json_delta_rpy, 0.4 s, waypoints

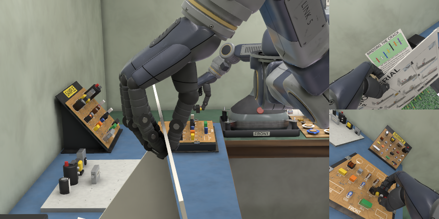R 447 -552 120, 5 2 -100, 97 25 6, 15, tips 15 30 124, 25 60 125, 7 61 125, -10 42 56, -22 42 51. L 170 715 377, -3 -10 -99, -97 -24 5, 0, tips 16 -39 124, 21 -51 125, 8 -50 124, -13 -48 122, -28 -50 109. Base. Camera 7 1209 531, 30 -93 -22, -95 -30 -3

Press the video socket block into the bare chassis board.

{"right": {"position": {"x": -11.9, "y": -61.5, "z": -40.0}, "rotation": {"roll": -0.7, "pitch": 0.3, "yaw": 0.4}, "grip": 0.01, "thumb": {"thumb_x": 3.2, "thumb_y": 23.1, "thumb_z": -8.1}, "index": {"index_x": -2.8, "index_y": -12.4, "index_z": -4.9}, "middle": {"middle_x": -1.4, "middle_y": -9.9, "middle_z": -4.1}, "ring": {"ring_x": -0.2, "ring_y": 0.2, "ring_z": -0.1}, "little": {"little_x": 0.5, "little_y": -0.4, "little_z": 0.2}}, "left": {"position": {"x": 0.0, "y": 0.0, "z": 1.2}, "thumb": {"thumb_x": 3.0, "thumb_y": -33.2, "thumb_z": -18.1}, "index": {"index_x": -2.3, "index_y": 23.3, "index_z": -13.5}, "middle": {"middle_x": -3.0, "middle_y": 11.4, "middle_z": -6.6}, "ring": {"ring_x": 0.5, "ring_y": 2.4, "ring_z": -1.1}, "little": {"little_x": 0.1, "little_y": 0.1, "little_z": 0.0}}, "base": {"forward": 0.3, "left": 0.5, "turn_left": 0.0}}
